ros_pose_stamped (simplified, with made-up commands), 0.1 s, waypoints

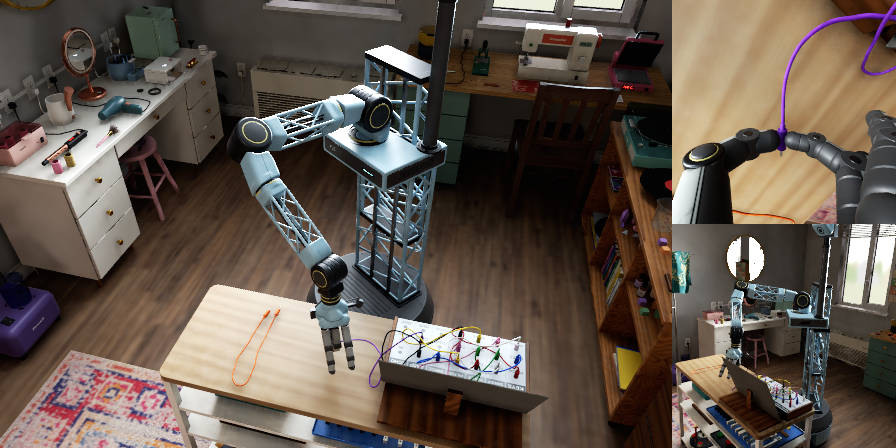R 560 460 51, 6 13 -99, 38 91 15, 4, tips 0 -17 158, 30 109 169, 0 11 161, -30 109 169. Base. Camera 1189 1318 1410, -46 -62 -63, -80 60 0
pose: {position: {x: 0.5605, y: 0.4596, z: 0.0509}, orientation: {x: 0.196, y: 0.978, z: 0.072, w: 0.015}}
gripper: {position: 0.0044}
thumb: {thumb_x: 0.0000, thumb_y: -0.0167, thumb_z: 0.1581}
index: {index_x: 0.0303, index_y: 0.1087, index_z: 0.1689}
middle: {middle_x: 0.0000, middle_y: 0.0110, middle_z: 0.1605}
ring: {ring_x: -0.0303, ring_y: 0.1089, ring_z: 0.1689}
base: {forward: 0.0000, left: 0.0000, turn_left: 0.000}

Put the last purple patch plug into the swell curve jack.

pose: {position: {x: 0.5603, y: 0.4597, z: 0.0501}, orientation: {x: 0.202, y: 0.977, z: 0.073, w: 0.017}}
gripper: {position: 0.0000}
thumb: {thumb_x: 0.0000, thumb_y: -0.0103, thumb_z: 0.1545}
index: {index_x: 0.0303, index_y: 0.1037, index_z: 0.1718}
middle: {middle_x: 0.0000, middle_y: 0.0005, middle_z: 0.1545}
ring: {ring_x: -0.0303, ring_y: 0.1045, ring_z: 0.1714}
base: {forward: -0.0003, left: 0.0000, turn_left: -0.001}
